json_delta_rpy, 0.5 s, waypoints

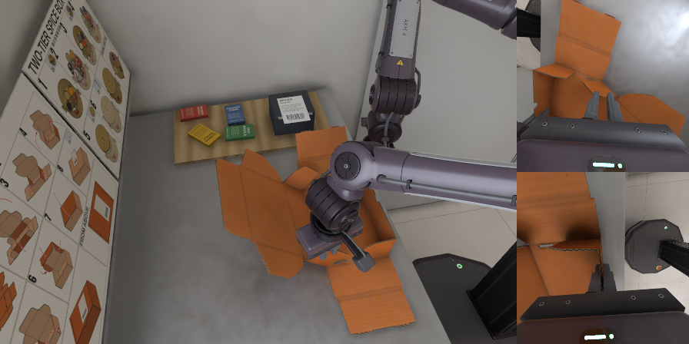R 422 -176 900, 4 0 -100, -100 0 -4, 2. L 584 21 977, -9 -13 -99, 96 26 -12, 14. Base. Camera 748 373 1653, -7 -65 -75, -99 16 -5

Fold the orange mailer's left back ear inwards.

{"right": {"position": {"x": -0.2, "y": -0.1, "z": -0.4}, "rotation": {"roll": 0.0, "pitch": 0.3, "yaw": -0.1}, "grip": 0.00}, "left": {"position": {"x": -7.6, "y": -17.0, "z": -19.1}, "rotation": {"roll": 7.8, "pitch": -6.2, "yaw": -16.5}}}
